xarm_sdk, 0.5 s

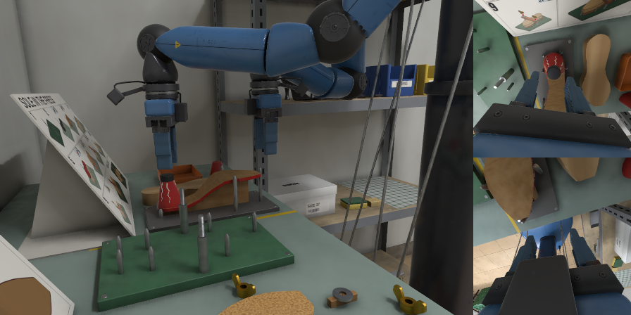R 325 -118 945, 0 0 -100, 0 -100 0, 62. L 555 -57 944, -1 1 -100, -22 -98 0, 47. Base. Camera 561 589 1083, -22 -95 -21, -97 23 -3
right.set_servo_cartesian([325.1, -118.0, 945.3, 179.8, -0.1, 0.0])
right.set_gripper_position(561)
left.set_servo_cartesian([555.2, -56.8, 944.4, -179.8, 0.4, -12.7])
left.set_gripper_position(421)
base.move(0.0, 0.0, 0.0)

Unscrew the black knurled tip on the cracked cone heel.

right.set_servo_cartesian([325.2, -118.0, 945.0, 179.8, -0.1, 0.0])
right.set_gripper_position(534)
left.set_servo_cartesian([557.9, -67.3, 944.1, -180.0, -0.1, -17.7])
